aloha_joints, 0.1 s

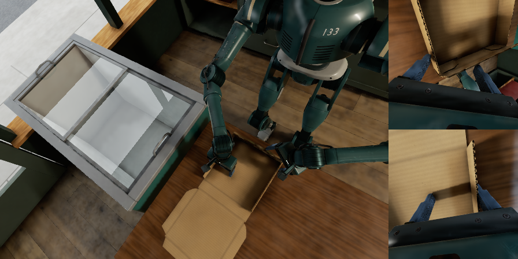R joints 65 11 -67 59 -127 86 43, 596 -78 837, 17 -2 -99, 1 -100 2, 82. L joints 70 44 -82 100 -87 63 27, 459 93 881, 0 -49 -87, -40 -80 45, 91. Torso joints 388. Base. Camera 772 148 1800, -24 -40 -88, -57 80 -20
[1.220, 0.764, -1.427, 1.740, -1.521, 1.102, 0.468, 0.83, 1.140, 0.184, -1.176, 1.036, -2.220, 1.494, 0.754, 0.75, 0.388, 0.000, 0.000, 0.000]

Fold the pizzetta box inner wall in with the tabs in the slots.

[1.260, 0.671, -1.458, 1.627, -1.539, 1.179, 0.436, 0.82, 1.134, 0.167, -1.198, 1.003, -2.230, 1.498, 0.742, 0.75, 0.387, 0.000, 0.000, 0.000]
